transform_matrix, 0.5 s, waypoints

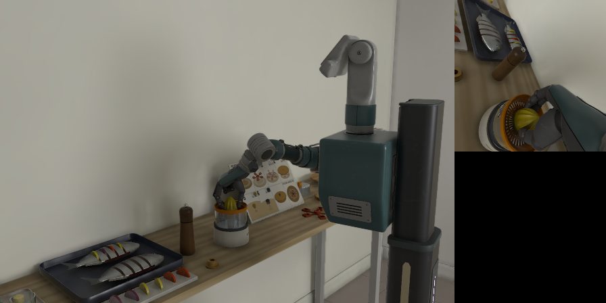R 491 -53 132, 6 -13 -99, 89 46 -1, 36, tips 16 21 124, 24 72 125, 5 73 125, -10 43 56, -22 42 51. Base. Camera -310 1103 608, 56 -80 -21, -82 -57 -2
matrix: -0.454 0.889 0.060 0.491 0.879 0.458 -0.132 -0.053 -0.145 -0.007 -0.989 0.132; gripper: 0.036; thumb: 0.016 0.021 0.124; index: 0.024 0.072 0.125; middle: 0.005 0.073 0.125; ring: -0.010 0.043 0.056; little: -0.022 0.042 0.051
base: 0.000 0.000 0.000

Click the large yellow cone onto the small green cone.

matrix: -0.461 0.885 0.068 0.489 0.876 0.466 -0.124 -0.054 -0.141 0.002 -0.990 0.110; gripper: 0.022; thumb: 0.019 0.058 0.111; index: 0.022 0.053 0.120; middle: 0.005 0.055 0.118; little: -0.022 0.042 0.050
base: 0.000 0.000 -0.001
